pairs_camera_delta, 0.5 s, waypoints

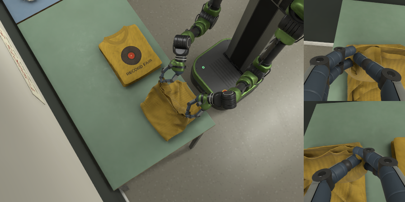R 65 -110 1793, -61 64 47, -61 -76 24, 0, tips 0 2 144, 12 6 149, -12 17 145. L 194 69 1735, -65 59 48, -53 -80 26, 0, tips 0 6 146, 12 -6 148, -12 -7 147. Base. Camera 2715, -1 -29 -96

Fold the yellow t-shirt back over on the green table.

R: position x=-68 y=+37 z=-30 rotation rx=-4.2 ry=-6.5 rz=-3.6 thumb thumb_x=+0 thumb_y=+7 thumb_z=-3 index index_x=+0 index_y=-14 index_z=-6 middle middle_x=+0 middle_y=-1 middle_z=+0 | L: position x=-60 y=+32 z=-28 rotation rx=-3.5 ry=-5.9 rz=-0.5 thumb thumb_x=+0 thumb_y=-12 thumb_z=-6 index index_x=+0 index_y=+11 index_z=-5 middle middle_x=+0 middle_y=+11 middle_z=-5 | base forward=+0 left=+0 turn_left=+0.0
